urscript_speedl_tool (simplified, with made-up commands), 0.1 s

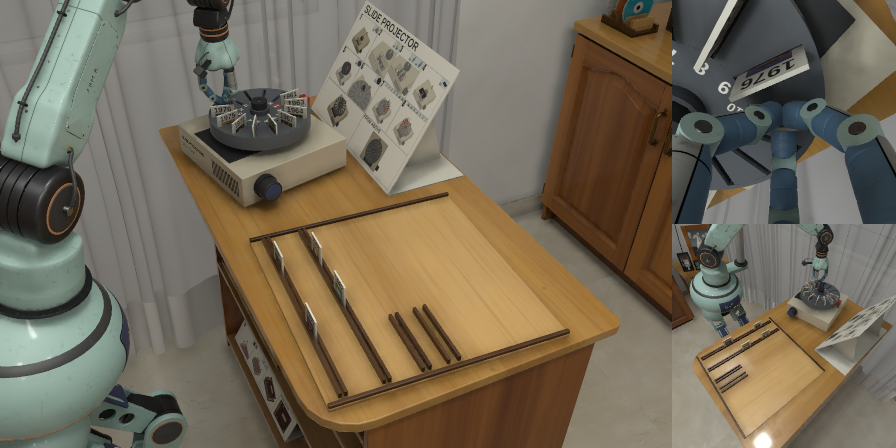R -246 766 1440, 2 100 6, -71 -3 70, 0, tips 0 -8 146, 6 2 145, -9 5 146. Base. Camera 918, 0 61 79, 100 0 0

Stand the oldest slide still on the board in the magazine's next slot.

speedl(in_tool([0.000, 0.000, 0.000, 0.00, 0.00, 0.00]), a=5)
rq_move(255)
set_thumb([0.000, -0.035, 0.015])
set_index([0.050, 0.025, 0.025])
set_middle([-0.060, 0.030, 0.030])
set_base([0.000, 0.000, 0.00])
